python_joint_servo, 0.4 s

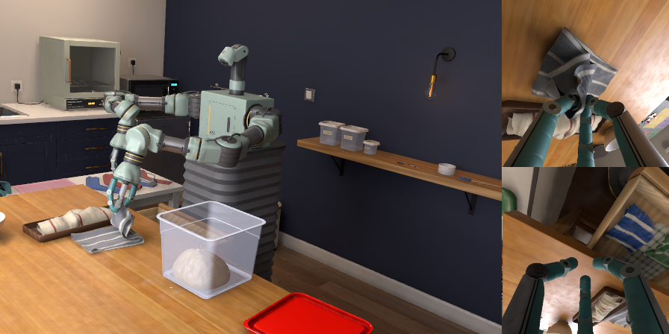R joints 87 46 -87 121 -135 107 132, 464 -194 1008, 17 1 -99, 1 100 1, 27, tips 0 -22 147, 19 11 146, -18 10 146. L joints 80 24 -73 68 93 -99 -50, 697 175 1007, 36 0 -93, 50 84 19, 0, tips 0 5 148, 9 -7 149, -7 -3 148. Torso joints 423. Base. Camera 1530 1517 1579, -71 -66 -25, -70 71 9
right.servo_j([1.526, 0.796, -1.526, 2.109, -2.357, 1.873, 2.296])
right.gripper.move(0.027)
right.move_thumb(0.000, -0.022, 0.147)
right.move_index(0.019, 0.011, 0.146)
right.move_middle(-0.018, 0.010, 0.146)
left.servo_j([1.397, 0.416, -1.270, 1.188, 1.624, -1.737, -0.875])
left.gripper.move(0.000)
left.move_thumb(0.000, 0.005, 0.148)
left.move_index(0.009, -0.007, 0.149)
left.move_middle(-0.007, -0.003, 0.148)
torso.move(0.423)
base.move(0.000, 0.000, 0.000)

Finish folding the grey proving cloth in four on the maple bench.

right.gripper.move(0.026)
right.move_thumb(0.000, -0.021, 0.147)
left.servo_j([1.364, 0.328, -1.251, 0.990, 1.488, -1.581, -1.035])
left.gripper.move(0.012)
left.move_thumb(0.000, -0.012, 0.138)
left.move_index(-0.013, 0.008, 0.134)
left.move_middle(0.013, 0.008, 0.134)
